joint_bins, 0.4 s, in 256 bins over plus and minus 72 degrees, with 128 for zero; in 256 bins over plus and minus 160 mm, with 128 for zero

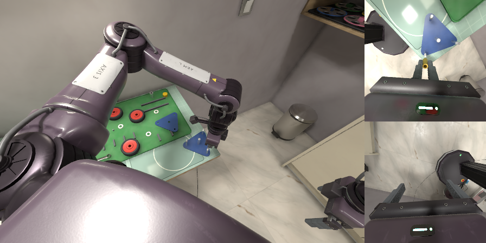R joints 128 68 -136 128 -73 4 69, 365 -292 971, 0 1 -100, -97 25 0, 110. L joints 96 24 -112 103 -70 1 88, 431 73 907, 0 0 -100, 99 17 0, 13. Torso joints 769. Base. Head 30 54. Camera 119 34 1471, 51 30 -81, 50 -87 0

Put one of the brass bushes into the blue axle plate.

128 128 128 128 128 128 128 255 125 127 127 126 130 126 127 0 128 128 128 128 128 128
